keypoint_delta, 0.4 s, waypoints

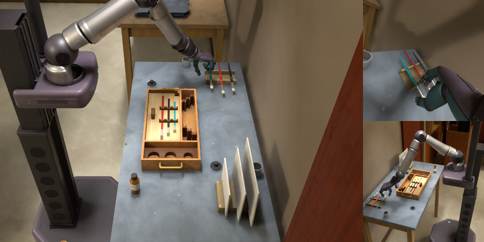R 126 1023 1481, 13 99 -2, 89 -11 45, 35, tips 15 22 125, 24 72 126, 6 72 125, -10 40 66, -21 39 60. Base. Camera 1108, 1 67 74, 100 -2 0

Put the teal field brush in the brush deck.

R524534542513504531531490484t500500500r500500500l500500500 B500500500
